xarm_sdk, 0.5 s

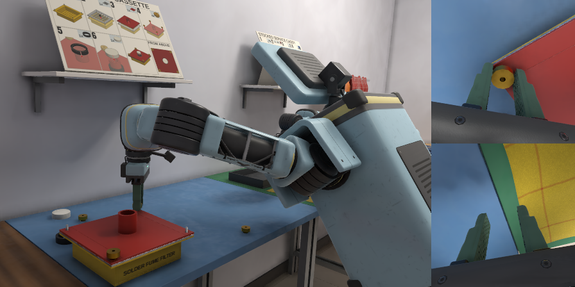R 397 -200 91, 0 -1 -100, -9 -100 1, 35. L 489 435 91, 0 0 -100, -71 71 0, 26. Base. Camera -293 997 410, 66 -74 -15, -74 -67 4
right.set_servo_cartesian([397.2, -199.5, 90.5, 179.5, 0.2, -4.9])
right.set_gripper_position(274)
left.set_servo_cartesian([489.3, 435.3, 90.9, 180.0, 0.2, -134.8])
left.set_gripper_position(203)
base.move(0.0, 0.0, 0.0)

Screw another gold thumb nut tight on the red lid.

right.set_servo_cartesian([397.4, -199.2, 90.4, 179.5, 0.2, -4.9])
left.set_servo_cartesian([489.0, 437.9, 89.8, 179.6, -0.2, -168.6])
left.set_gripper_position(171)
base.move(-0.2, 0.0, 0.0)
